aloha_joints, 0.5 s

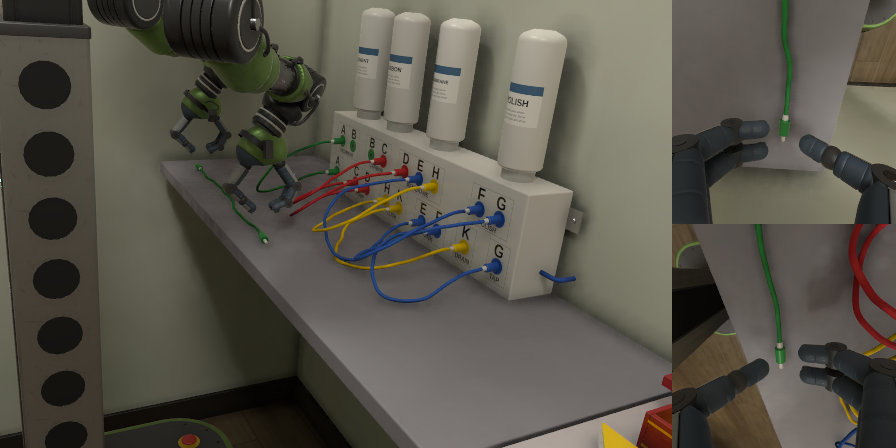R joints -45 -7 84 25 -106 53, 237 -21 49, 3 -13 -99, 100 -8 4, 26, tips 0 -22 130, 12 21 131, -12 21 131. L joints 35 -13 89 -28 -103 -36, 249 412 49, 4 12 -99, -100 6 -4, 27, tips 0 23 130, 12 -21 130, -12 -21 131. Torso joints 821. Base. Camera -188 -1060 436, 46 82 -34, 89 -46 9
[0.611, -0.221, 1.559, -0.486, -1.804, -0.623, 0.21, 0.000, 0.023, 0.130, 0.012, -0.021, 0.130, -0.012, -0.021, 0.131, -0.793, -0.129, 1.473, 0.436, -1.856, 0.934, 0.21, 0.000, -0.022, 0.130, 0.012, 0.021, 0.131, -0.012, 0.021, 0.131, 0.821, 0.000, 0.000, 0.000]

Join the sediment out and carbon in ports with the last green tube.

[0.615, -0.173, 1.414, -0.481, -1.728, -0.575, 0.16, 0.000, 0.017, 0.127, 0.012, -0.018, 0.129, -0.012, -0.017, 0.130, -0.769, -0.124, 1.371, 0.444, -1.756, 0.903, 0.16, 0.000, -0.017, 0.127, 0.012, 0.017, 0.129, -0.012, 0.017, 0.129, 0.821, 0.000, 0.000, 0.000]
